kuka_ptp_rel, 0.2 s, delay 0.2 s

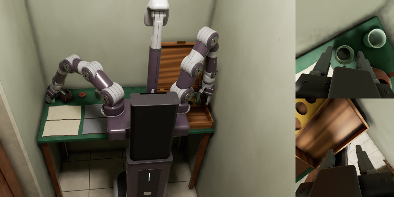R joints 58 16 1 148 1 16 -29, 181 -380 211, -1 1 -100, -50 -87 -1, 51. L joints 45 59 27 61 -33 5 39, 457 607 43, 29 37 -88, 79 -61 1, 57. Torso joints 740. Base. Camera -1055 196 1350, 74 -13 -66, -13 -99 6

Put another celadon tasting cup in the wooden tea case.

L: PTP_REL {A1 0.02, A2 0.13, A3 -0.25, A4 0.13, A5 0.14, A6 0.00, A7 -0.16}
L: GRIP(51.0)
